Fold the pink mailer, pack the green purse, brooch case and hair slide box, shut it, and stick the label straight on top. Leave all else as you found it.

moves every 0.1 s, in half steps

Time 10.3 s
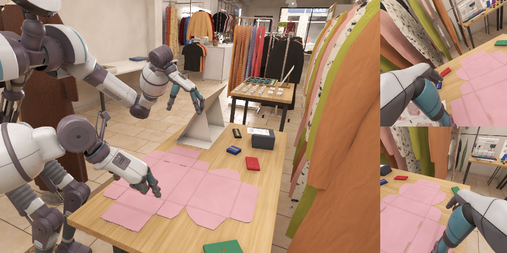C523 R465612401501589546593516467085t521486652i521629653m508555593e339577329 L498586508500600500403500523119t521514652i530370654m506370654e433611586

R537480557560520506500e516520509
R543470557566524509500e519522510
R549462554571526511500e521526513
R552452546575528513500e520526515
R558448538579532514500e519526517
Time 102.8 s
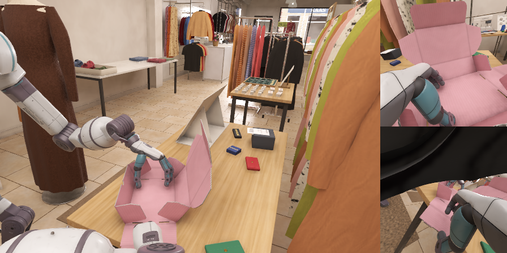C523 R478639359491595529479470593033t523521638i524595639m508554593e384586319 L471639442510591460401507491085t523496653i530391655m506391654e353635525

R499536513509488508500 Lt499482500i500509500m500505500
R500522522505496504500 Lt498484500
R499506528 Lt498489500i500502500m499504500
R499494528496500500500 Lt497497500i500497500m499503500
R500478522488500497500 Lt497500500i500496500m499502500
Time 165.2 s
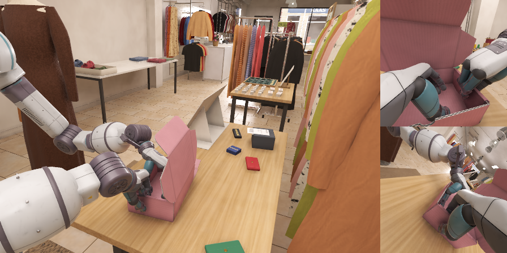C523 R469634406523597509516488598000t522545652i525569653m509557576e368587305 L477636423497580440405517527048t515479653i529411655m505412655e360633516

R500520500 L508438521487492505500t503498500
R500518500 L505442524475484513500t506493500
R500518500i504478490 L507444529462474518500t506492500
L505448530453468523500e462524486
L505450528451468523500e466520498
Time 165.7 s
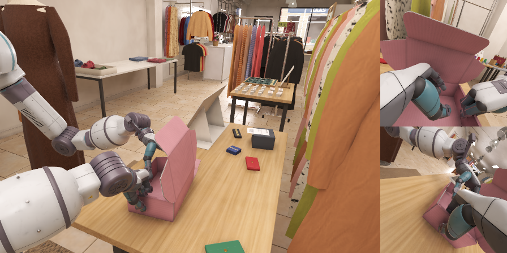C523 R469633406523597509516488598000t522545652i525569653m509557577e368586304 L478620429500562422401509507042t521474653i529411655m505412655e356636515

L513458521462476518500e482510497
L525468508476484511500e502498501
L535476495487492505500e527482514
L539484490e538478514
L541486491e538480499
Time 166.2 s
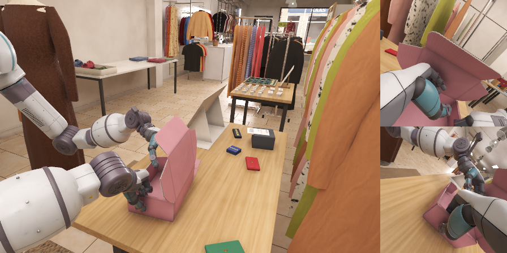C523 R469633406523597509516487598000t522545652i525569653m509556577e368587304 L483610430506545411400500493041t521473653i529411655m505412655e358634517

L540490489e534482486
L538488488e532484486
L534492491m501499500
L524494495
L510500498m501498500
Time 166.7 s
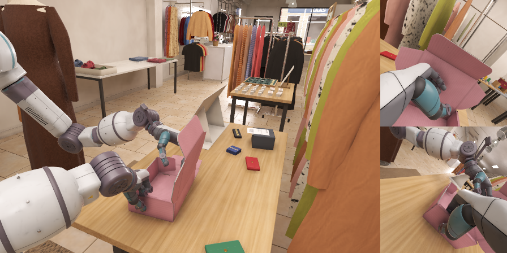C523 R469633406523597509516487598000t522546652i525569654m509556577e368587304 L493607428506545411400500493040t521473653i529411655m506413655e365630514

L490506504
L470512509
L460516513m500499499
L458516512
L458514512
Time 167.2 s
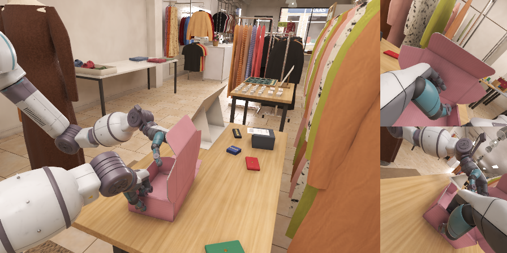C523 R469633406523597509516487598000t522546652i525569654m509557577e368587304 L487609430507545411400501493041t521473653i529411655m506411654e359634517

L459516511m499501501
L473512506
L490506502
hold
hold
hold
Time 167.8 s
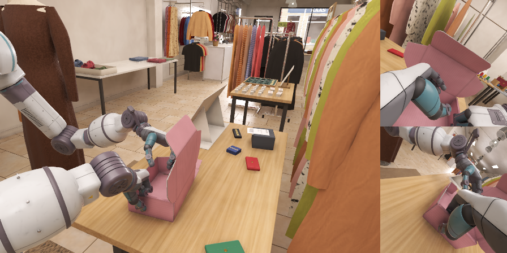C523 R469633406523597509516487598000t522546652i525569654m509557577e368587304 L480611432506545411400500493041t521473653i529411655m505412655e353636519

L481500529508494506500t500503500i500497500m500497500
L460498559518490510500t500506500i500494500m500493500
R499512497 L447494579524486510500t500509500i500491500m500490500
R499506497499496502500 L447494579524488510500t500511500i500490500m500489500
R498504490499488502500 L447496578526488511500t500512500i500489500m500489500
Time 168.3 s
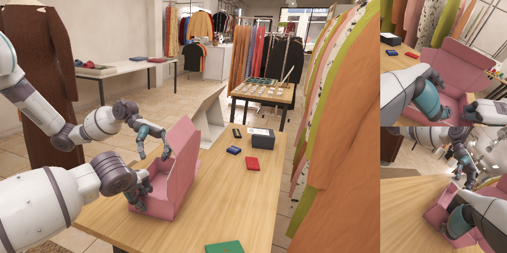C523 R469633406523597509516488598000t522546652i525570654m509556577e368586304 L472610444510556418401496485055t521479653i529404655m505404655e347636529

R495504481499480502500 L448494576526488511500t500512500i500489500m500489500
R493504475501476503500 L446494575525488513500t500512500i500489500m501489500
R493504475501476503500 L448494571521490511500t500510500i500490500m501490500
R494504478499474502500e510492502 L467496547515494506500
R496506479499474502500e513490505 L487500521507498503500
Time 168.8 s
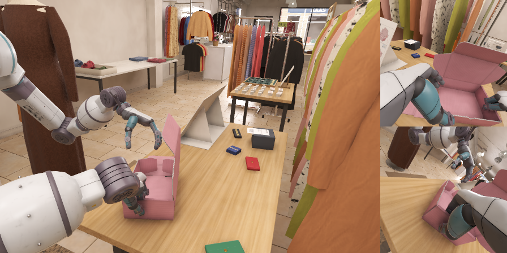C523 R467633401521597513496488599000t521546652i525569654m509556578e369586304 L458609463513572432404492473091t521497653i530387655m506386655e342633542

R498506480499474502500
R498506480499476502500
R497506486
R498504495499494502500
hold
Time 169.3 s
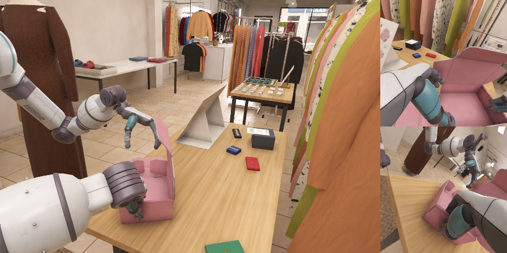C523 R467633397518597516481488597000t521546652i525569654m509556578e371584305 L458609464512573432404491473093t521498653i530386655m506385655e342632542

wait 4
L498500499
hold
hold
hold
Rt502513496i502488496m500500501
Rt500501500i500499500
Rt500499500i500501500
hold
Rt500500499i500500499
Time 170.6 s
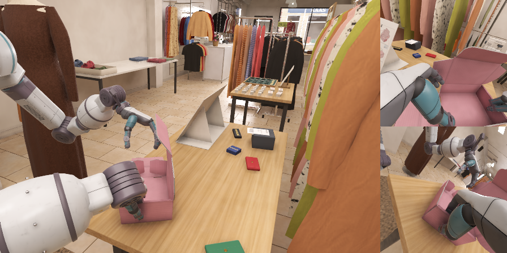C523 R467633397518597516480488597000t521544653i525572654m509557578e371584305 L458609464512573432404491473093t521498653i530386655m506385655e342632542

Rt500499500i500501500
Rt500495500i499505500
Rt500489500i498512500m500498505
Rt500487500i498514500m500498511
Ri498511501m499499515
R500508500i499505501m499500515
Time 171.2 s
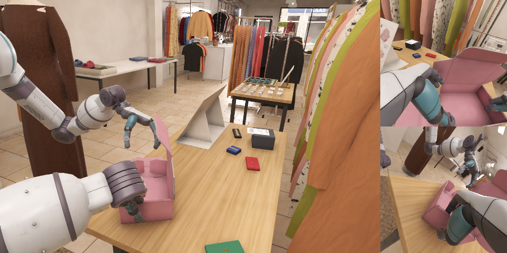C523 R467633397518597516480488597016t521533653i523584654m509554583e371584305 L457609464512573432404491473093t521498653i530386655m506385655e342632542

Rm499502512
Rm500502511
Rm500502512
Rm500503512
Rm499504511
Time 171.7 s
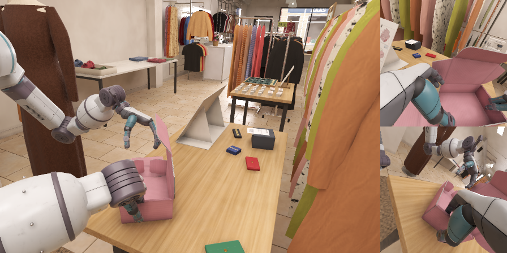C523 R467631397519597517480487597020t521529653i522587655m509553592e371584305 L457609463512573432404491473093t521498653i530386655m506385655e342632542

R501504503
R500476504
R503448503
R502426501m500502500
R500420511497508503500m500500496e515466491
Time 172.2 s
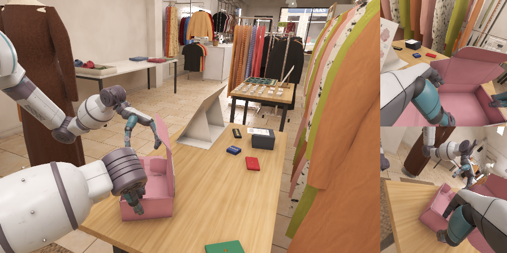C523 R467623397518597516480488597022t521529653i522587655m508557601e372581304 L458609464512573432404491473093t521498653i530386655m506385655e342632542

R498422530495524507500m500499495e518462493
R501452553492540509500m500499495
R502504572490554513500
R501564579489558515500m500499497
R501602568491552511500
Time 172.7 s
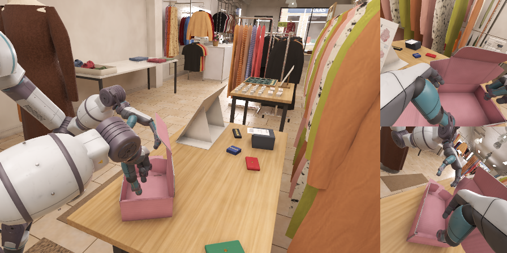C523 R467617410512599503516496599022t521529653i522587655m508556595e377577306 L458609464512573432404491473093t521498653i530386655m506385655e342632542

R501610548493538506500
R499596528497522503500m500499499
R499570513497510501500e495524513
R498556504e493516506
R500538500
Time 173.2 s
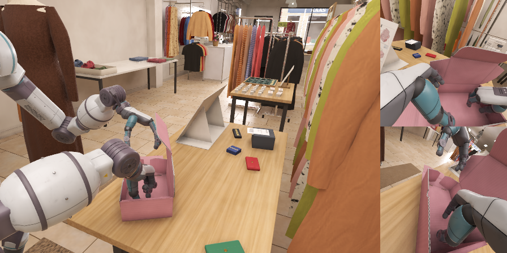C523 R467637416508600497535501594021t521529653i522587655m508555594e377585312 L458609464512573432404491473093t521498653i530386655m506385655e342632542

R497522501
R496514498500500500500
hold
R498514499t501500501
Ri500502501
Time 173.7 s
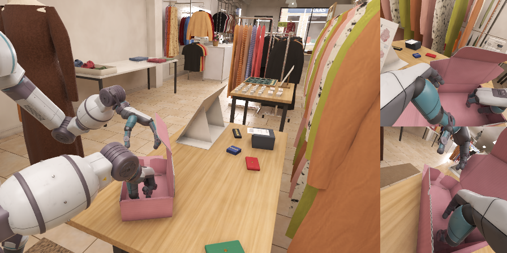C523 R467639416509600498535499594020t521530653i522586655m508555593e377586312 L457609464512573432404491473093t521498653i530386655m506385655e342632542

Lt500502500i499498500m500507498
Lt500506500i496492500m500529489
Rt501499500 Lt500511499i494489499m501554464
Ri500503500 Lt500513499i493490499m502550446
Li496493498
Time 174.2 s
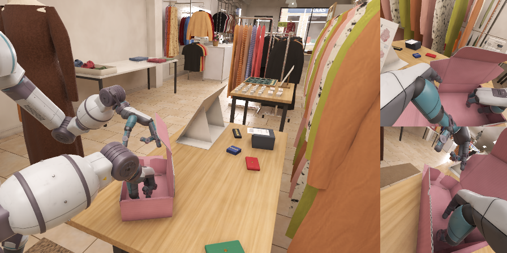C523 R467639416509600497535499594020t521530653i523586655m508555593e377586312 L457609464512573432404491473083t521511652i523374654m508442611e342632542

Li498496499
Ri499503500 Lm501503491
Rt501498501 Lm500501494
L502500501501502498500t501494501i500502500m500500495
R498518499 L498498504501520483500t500491501i499505501
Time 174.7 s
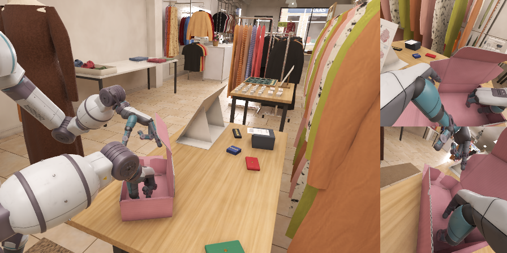C523 R467639416509600497535500594020t521530653i522587654m508555593e377586312 L457609464512573432404492474083t521512652i522371653m508446594e342632542

R498522499 L493494506502540466500t500488501i499507501
L492496509502550455500t500489500i500509501
Rt502497500i499503501 L493496510501552452500t500489500i500510501
L494500508501552452500t500489500i500510500
L495500507501552452500t500490499i500511500
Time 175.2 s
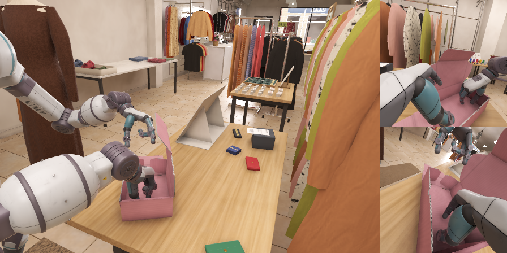C523 R467639416509600497535500594021t521529653i522586654m508555593e377586312 L455608465509571430406530518056t521493653i521387654m508446593e334626558

Rt502497501 L493504506500550454500t500490494i500511499e498458556
L494508508499548456500t501489487i500511494e507470535
L496510509499548456500i501511489e512492503
L497512507500550454500t501497493i501505492e520514474
L496514505500552454500t501498495i501503492e529522458
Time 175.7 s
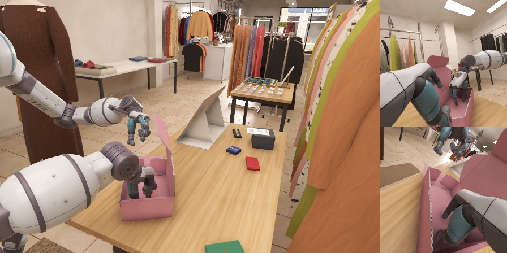C523 R467639416509600497535500594020t521530653i522586655m508555593e377586312 L452609467507569428436558550036t523480641i522403645m508446593e336621563

Ri499504501 L493518506502552455500t499498496i501502494
Rt503496501 L493522506503554453500t499499498
L496524505503554453500t500500499
Ri499505501 L498518504502540466500
Lt501500500
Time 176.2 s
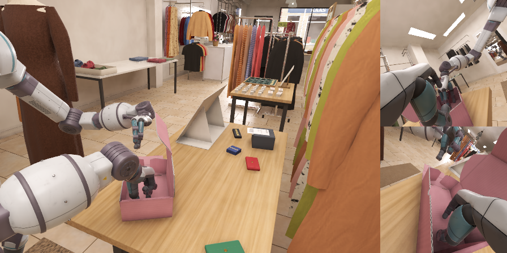C523 R467639416509600497535499594020t521529653i522586655m508555593e377586312 L450614468502568427489573568033t523479637i524405639m508446593e346624553

L502504501501506498500
L503502499
L503502499
Ri499506500
hold
hold
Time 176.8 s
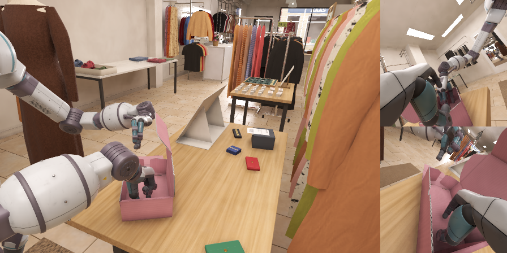C523 R467639416509600497535500594021t521530653i522587655m508555593e377586312 L450614468501569427489573568033t523479638i524405639m508446593e347624553

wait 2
Rt503495500i499504501
L504502500
L505504498
Rt502500500i500501500m500500499
Rt501507499i501494499m500500497
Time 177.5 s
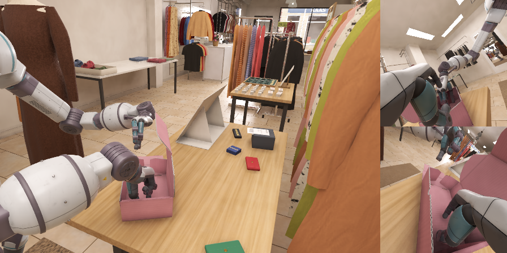C523 R467639416509600498535499594022t522528653i522587655m508555593e377586312 L450614468501569427489572568033t523479638i524405639m508446593e347624553

Rt501513498i502488498m500499496
R498522499t502520496i503481496m500500496
Ri503482496m500500496 L503512497
Rt499490502i500504501m500500503 L506548485
Ri498513503m500500503 L509576469
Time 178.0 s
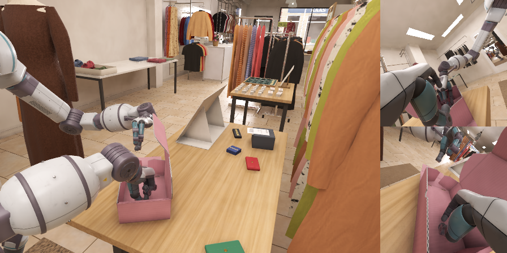C523 R467640417509600498535499594000t523546649i524574652m508554588e377586312 L451616468501569427489573568033t523479638i524405639m508446593e347625552

Rt498481504i497518504 L509564463
Rt498483503i497518503m500500502 L508530477
Rt499485503i497517503
Rt499486502i497516502
Ri498514502
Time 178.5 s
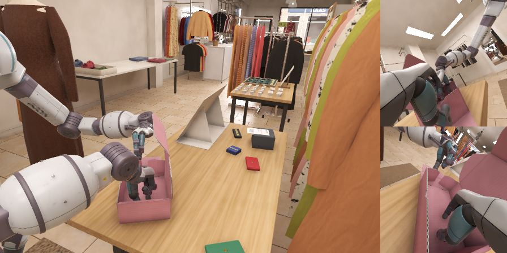C523 R467639417509600498535499594020t521530653i522586655m508554593e377586312 L452625462501568427489573568033t523479638i524405639m508446593e347627547

R503502499500500500500t500490501
Ri498511501
Rt501499500i499507500
R499504502t501506499i501494499
Rt501508499i502490499
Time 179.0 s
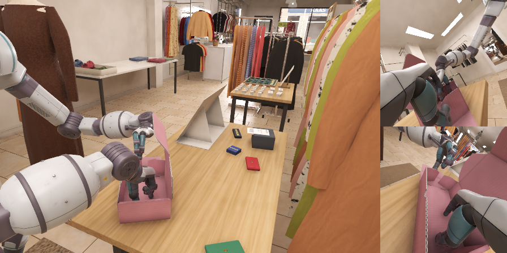C523 R467639416509600497535499594033t521522654i521597656m508554593e377586312 L452626462501569427489572568033t523479638i524405639m508446593e347627547

R497508501t501509499i502489499 L501504494
R496518498t500507500i501491499 L504512480
R494526498499500502500t500506500 L508518462
Ri500494499 L511514439
R498526499 L512510427
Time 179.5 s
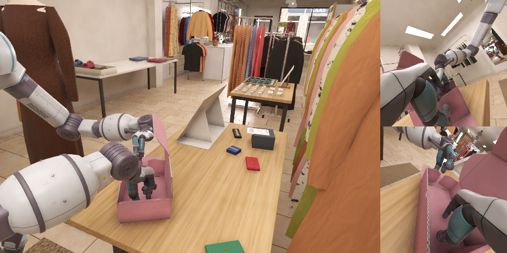C523 R467639416509600497535500594022t520528653i522587655m508554593e377586312 L453628457501568427489573568033t523479638i524405639m508446593e349629543

Rt502505499 L509504423
L499502432
L482502440
Rt503506499 L474502454
L481502472
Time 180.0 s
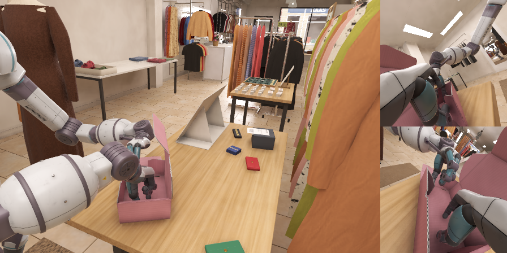C523 R467639417509600497535499594022t520528653i522587655m508554593e377586312 L450628439501569427489572568033t523479638i524405639m508446593e350632536

Rt503507499 Lt501500500
hold
L508502508
Rt504507500 L524502530
L537502555e519482521
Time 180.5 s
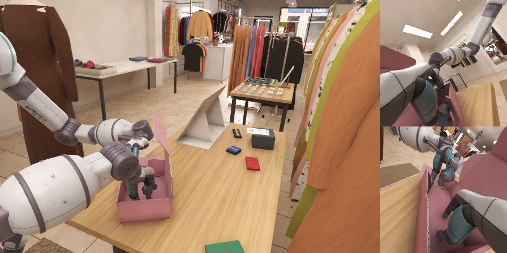C523 R467639417509600498535499594020t521530653i522587655m508554593e377586312 L451628440501569427489572568033t523479638i524405639m508446593e350632536

L532500577
L518500586
L507500590502498496500
L509502580504494486500
Rt503504500 L524502556506484470500
